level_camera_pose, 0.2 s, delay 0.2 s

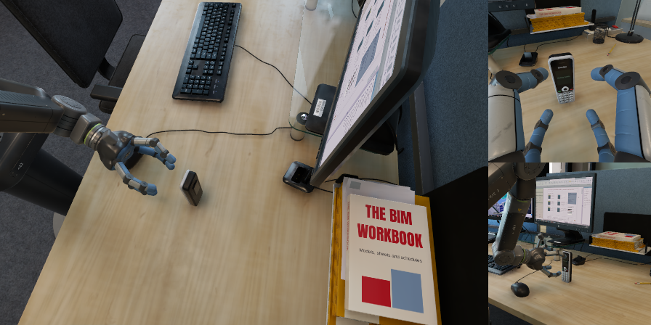R -181 623 236, 84 31 -44, -51 71 -48, 90, tips 0 -53 147, 53 0 147, 0 53 147, -53 0 147. Camera 739, 3 92 40, 100 -3 0
R455656309584531456449571452090t500500500i500500500m500500500r500500500

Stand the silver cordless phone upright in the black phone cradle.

R454657310588528461454568443091
